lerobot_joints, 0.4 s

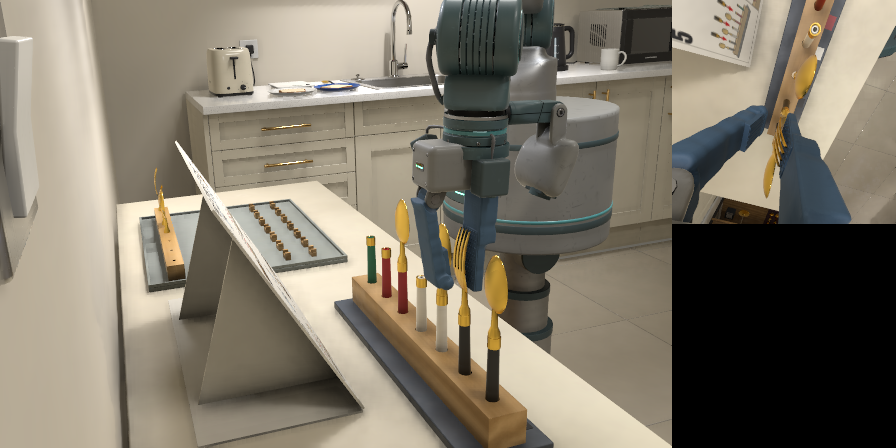R joints -55 62 60 -2 57 -35, 459 588 168, 4 0 -100, -100 -1 -4, 22. Torso joints 275. Base. Camera 787 1184 444, -28 -91 -30, -95 31 -4
{"j1.pos": -54.5, "j2.pos": 61.6, "j3.pos": 59.5, "j4.pos": -2.2, "j5.pos": 57.3, "j6.pos": -35.1, "grip.pos": 25, "t1.pos": 275.2, "forward.pos": 0.0, "left.pos": 0.0, "turn_left.pos": 0.0}

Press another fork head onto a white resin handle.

{"j1.pos": -54.6, "j2.pos": 61.0, "j3.pos": 60.2, "j4.pos": -2.2, "j5.pos": 57.1, "j6.pos": -35.1, "grip.pos": 25, "t1.pos": 275.2, "forward.pos": 0.0, "left.pos": 0.1, "turn_left.pos": 0.0}
